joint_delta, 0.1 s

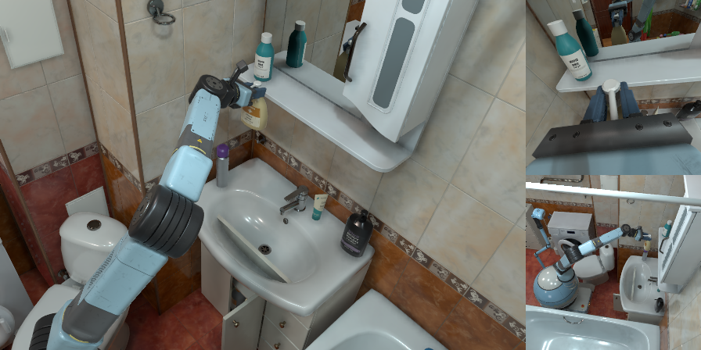R joints 36 33 80 89 -97 40 -107, 951 184 1014, 94 9 -34, 10 -99 0, 27. Camera 106 -637 1780, 54 48 -69, 72 -68 9

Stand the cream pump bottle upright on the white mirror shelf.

R480508512421560523404474
